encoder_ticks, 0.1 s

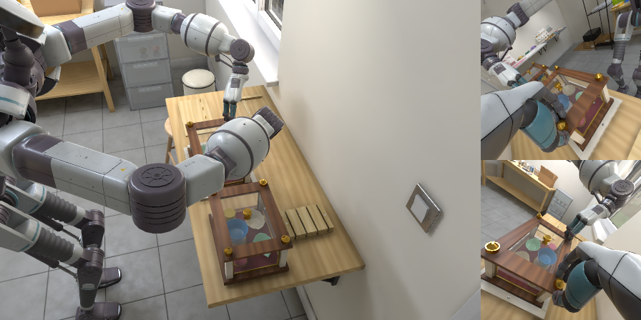R joints 118 43 -103 89 122 -54 -55, 756 -117 165, 1 -1 -100, 4 100 0, 28, tips 22 33 153, 33 82 154, 9 82 154. L joints 116 37 -101 79 129 -72 -81, 750 115 168, 0 1 -100, 40 92 1, 28, tips 21 -34 153, 34 -82 154, 9 -83 154. Torso joints 460. Base. Camera 473 -1040 1067, 19 69 -70, 97 -25 1
3387,2540,878,3056,3435,1436,1422,28,22,33,153,33,82,154,9,82,154,3371,2472,902,2952,3518,1231,1129,28,21,-34,153,34,-82,154,9,-83,154,460,0,0,2048

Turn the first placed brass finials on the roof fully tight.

3385,2539,877,3054,3435,1436,1420,28,22,33,153,33,83,154,9,82,154,3377,2511,889,3008,3500,1341,1258,29,21,-34,153,34,-82,154,9,-83,155,461,0,0,2048
